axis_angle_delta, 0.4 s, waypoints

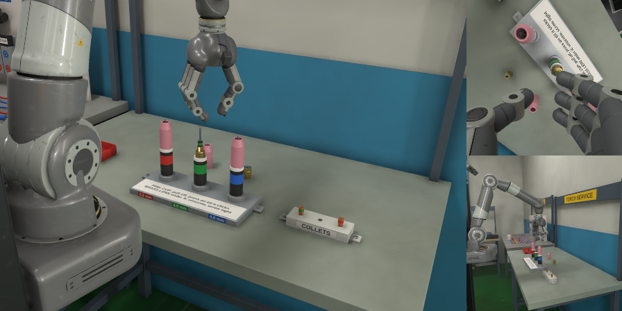R 521 106 221, 0 0 -100, -86 51 0, 29, tips 0 -27 176, 30 25 178, 0 25 178, -30 25 178. Camera -243 -601 570, 70 58 -41, 65 -76 3

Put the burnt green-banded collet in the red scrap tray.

position: -3.1 0.6 -4.4; rotation: 0.36 0.93 0.00 2.5; gripper: 2.9; thumb: 0.0 -0.1 0.0; index: 0.0 -0.1 0.0; middle: 0.0 0.1 0.1; ring: 0.0 0.0 0.0
